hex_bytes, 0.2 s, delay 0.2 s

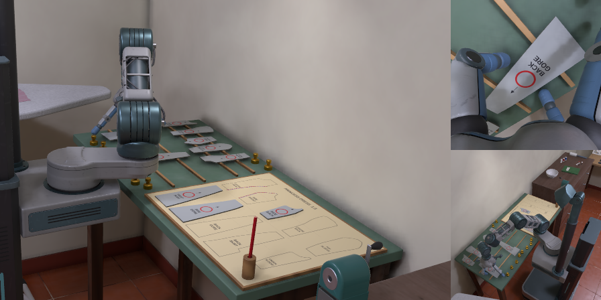R -273 761 2128, 0 100 0, -53 0 85, 71, tips 0 -45 158, 124 0 138, 0 45 157, -124 0 138. Base. Camera 770, 2 35 93, 100 -7 0

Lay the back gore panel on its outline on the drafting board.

8008008008008008009F5800800800800800800800800800800800800800800800
